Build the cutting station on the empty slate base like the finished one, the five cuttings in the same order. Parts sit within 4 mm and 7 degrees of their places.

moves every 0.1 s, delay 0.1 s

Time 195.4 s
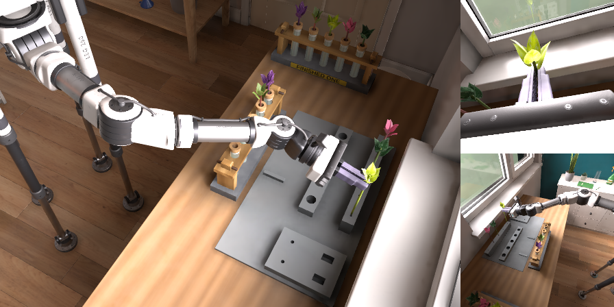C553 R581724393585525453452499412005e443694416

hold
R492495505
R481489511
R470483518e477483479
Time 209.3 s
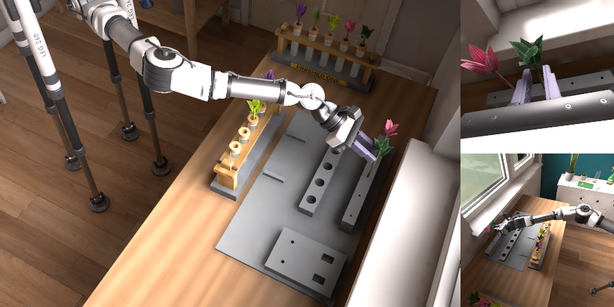C553 R596739425576551459453500412020e463695458

hold
R500500500499500500487
hold
R500500500
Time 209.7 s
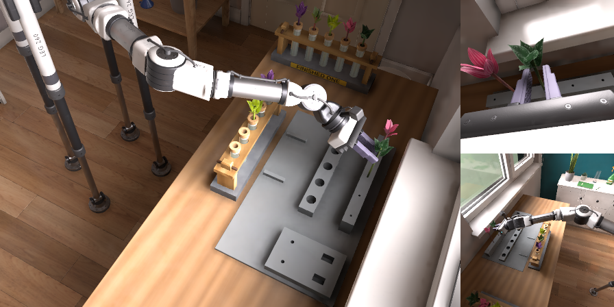C553 R597739424576551459452500412020e464695459

hold
hold
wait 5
R499500500
hold
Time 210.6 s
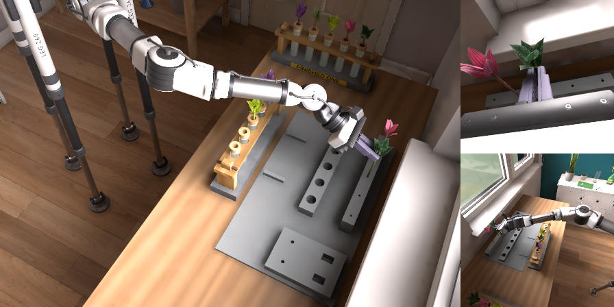C553 R597739424576551459453499412005e464695459

hold
hold
R500491500
R500482499
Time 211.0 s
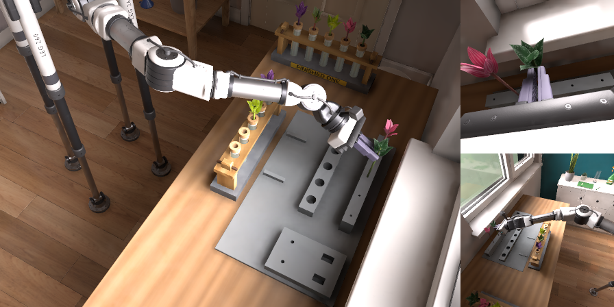C553 R596739424576551459452499412005e463695459

R500473499e499482500
R500470500
R500473501
R500479500501500499500
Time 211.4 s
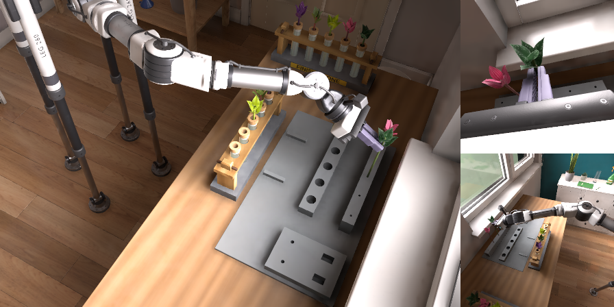C553 R596727424576551459453499412005e463689459

R500489499
hold
hold
hold
R492496504
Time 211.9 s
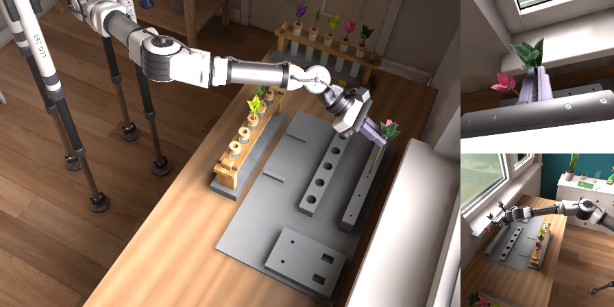C553 R596723424576550459452500412005e462687458

R483491508
R471485512e471481481
R461482515e464476479
R455481513
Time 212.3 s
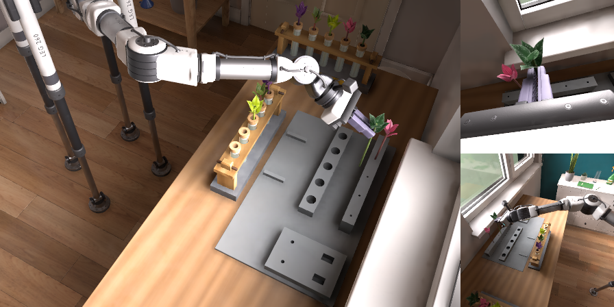C553 R587718428576550459452500412005e455682453

R453483511
R452484508500500501500e455481485
R451485506e454481488
R450487504e452483490
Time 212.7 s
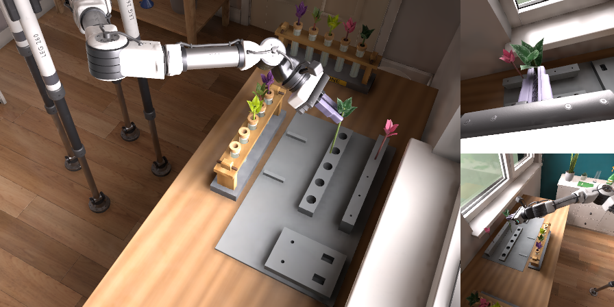C553 R569711432576550459452500412005e436674445

R449489501500499500500e451486492
R450489499e450487495
R449490497e450487499
R449491497e448500498
